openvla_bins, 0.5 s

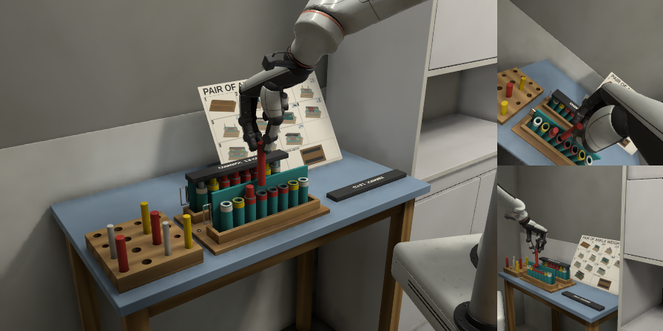R 28 -48 1026, -1 92 39, -64 -31 71, 7, tips 21 52 176, 34 79 178, 8 81 177, -14 61 80, -31 59 72. Base. Camera 1357, -1 -93 -38

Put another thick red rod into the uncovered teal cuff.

129 132 130 128 128 128 0 128 128 128 128 128 128 128 128 128 128 128 128 128 128 128 128 128 128
